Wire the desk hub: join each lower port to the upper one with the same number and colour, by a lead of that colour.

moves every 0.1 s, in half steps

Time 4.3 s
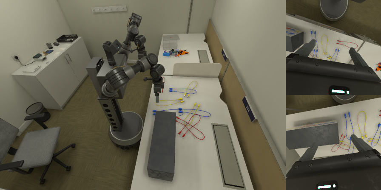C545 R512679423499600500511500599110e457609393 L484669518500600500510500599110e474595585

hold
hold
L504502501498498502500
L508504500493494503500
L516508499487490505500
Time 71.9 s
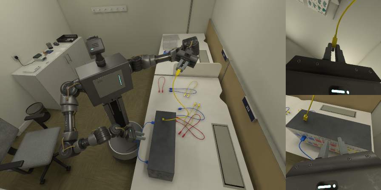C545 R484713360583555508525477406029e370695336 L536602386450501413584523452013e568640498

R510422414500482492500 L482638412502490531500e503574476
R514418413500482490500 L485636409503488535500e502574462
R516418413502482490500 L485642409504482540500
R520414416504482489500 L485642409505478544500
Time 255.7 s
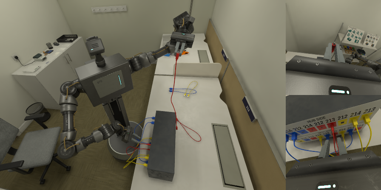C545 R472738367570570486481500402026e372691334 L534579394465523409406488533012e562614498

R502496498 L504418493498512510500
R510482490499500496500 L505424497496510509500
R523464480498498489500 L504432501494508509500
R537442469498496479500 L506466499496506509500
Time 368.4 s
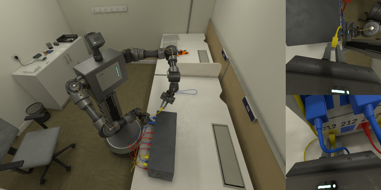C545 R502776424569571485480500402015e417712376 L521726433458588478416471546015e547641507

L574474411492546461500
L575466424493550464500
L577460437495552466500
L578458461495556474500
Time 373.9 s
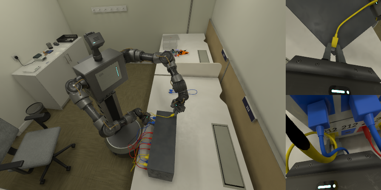C545 R504775424570570486480500402015e418711376 L545731417477597489458500591015e537637477

R539492492
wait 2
R524492495500500492519
R511492496
R507492497
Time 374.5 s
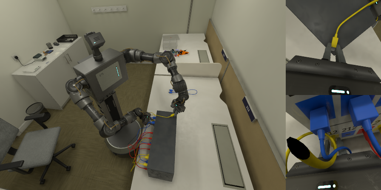C545 R505773423571569485480500402025e419710375 L545732417476596489458500591015e537637477

L508532500
hold
hold
hold
hold
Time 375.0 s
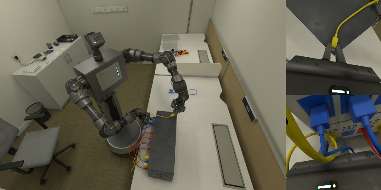C545 R504773424572567485480500402034e419710374 L545732417476596489458500591015e537637477

hold
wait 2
R509506496
R511508494
hold
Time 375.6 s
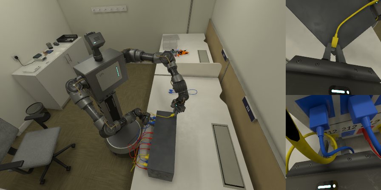C545 R505774423572567485480500402034e419710375 L545732417476596489458500591015e537637477

hold
hold
R494494501502500502495 L508496500
R481482502 L506460499
R466464505 L504414499502498498500
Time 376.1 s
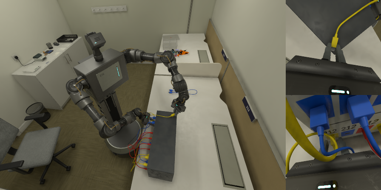C545 R504773423572568486480501402034e418710373 L546731417477597490458499591015e537635478

R453448510 L489384504503494505500
R440434512 L460396526510482521500
R438428511 L435430546519468537500
R443424510 L422464557525458546500
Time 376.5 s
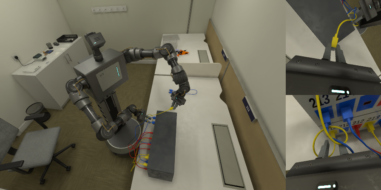C545 R494763425572568486480501402029e415707367 L542712420471595492452493587015e537624482

R448426512500498500500 L422478561527454549500
R453432510500492498500 L420486561529452547500
R461444508501482494500 L419486556529450545500
R485466503502468488500e512424445 L424488549531450545500
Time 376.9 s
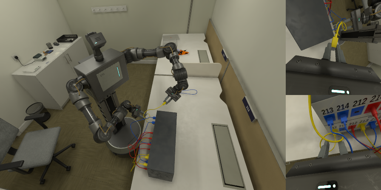C545 R484748427573567490485502401029e412703362 L525707432443582494433458562015e543629495

R508486493503458484500e519402439 L431490545533450546500
R521496486504454480500e501418445 L443494539535452548500
R522492484503454476500e475450454 L447494536535452548500
R515478485502456470500 L451492530537454549500
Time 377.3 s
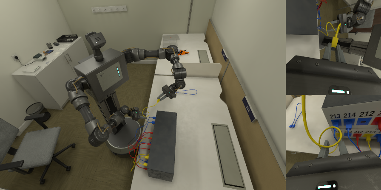C545 R487745425581558514514504401029e413688351 L513705440423563488437427527015e547642508

R509464488499460465500 L453492529539458547500
R504450491498462463500e437502470 L458492524541460550500
R499442494498466461500e436506474 L465492519540462551500
R493432496498470461500 L472492517542466552500
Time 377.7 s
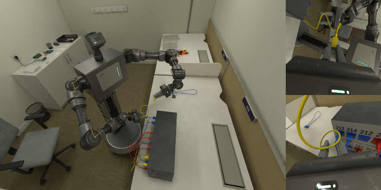C545 R488736423586538535539496408029e402687345 L505704445411540479461408490015e548657521

R487424501497472458500 L474492515542470554500
R482416506495474458500 L477492512541474556500
R478414508495478458500 L480492508543478558500
R477414512494480460500e479484485 L487492505542482560500
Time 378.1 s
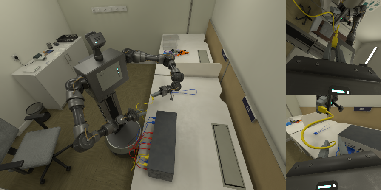C545 R484721424586516549551481416029e394685341 L500702447406513470500408460015e545672530

R479414514494482460500e486486489 L491492502542486560500
R486422519494484462500e497490493 L496492501540492562500
R495438523493486464500e506500501 L498492498540498564500
R516462530497490477500e528506512 L501492496536504563500
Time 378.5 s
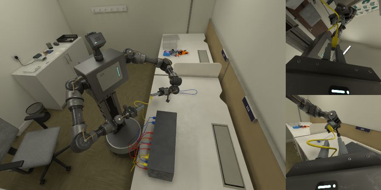C545 R482707427582499557553466422029e393683340 L499701447407488464532426441015e538687535

R536482532e545510520 L506492493533506558500
R540494531500498498500e547508520 L506494493525508546500
R534498524e539506518 L505498495519508535500
R517498514 L503498497508506520500
